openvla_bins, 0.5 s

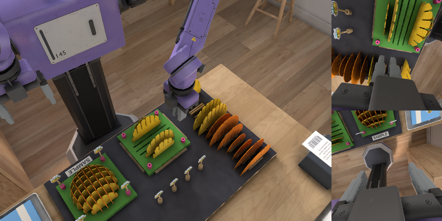R -331 -8 671, 1 57 82, -83 46 -31, 94. L 42 10 833, 1 57 82, -64 -63 44, 13. Base. Camera 847, -1 -57 -82

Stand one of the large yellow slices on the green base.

128 128 128 128 128 128 255 190 95 148 128 128 128 34 128 128 128
